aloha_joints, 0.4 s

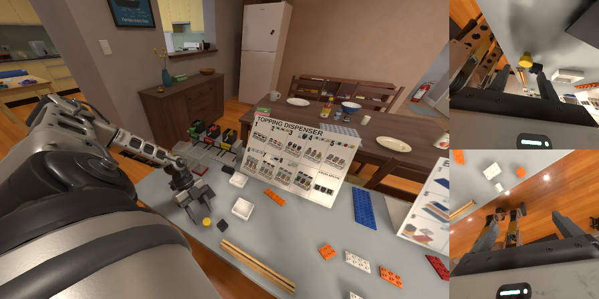R joints 103 78 -98 143 -84 91 -116, 271 -259 260, 0 0 -100, 0 -100 0, 110. L joints 31 90 -81 108 -49 41 70, 246 316 58, 0 -65 -76, 100 1 0, 56. Torso joints 473. Base. Head 45 38. Camera 101 61 579, 56 56 -61, 71 -71 0
[0.545, 1.566, -1.410, 1.878, -0.848, 0.716, 1.216, 0.51, 1.794, 1.369, -1.702, 2.490, -1.474, 1.588, -2.023, 1.00, 0.473, 0.000, 0.000, 0.000, 0.786, 0.662]

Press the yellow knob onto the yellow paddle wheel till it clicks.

[0.514, 1.474, -1.429, 1.818, -0.872, 0.664, 1.208, 0.51, 1.794, 1.370, -1.702, 2.490, -1.474, 1.588, -2.023, 1.00, 0.473, 0.000, 0.000, 0.000, 0.785, 0.662]
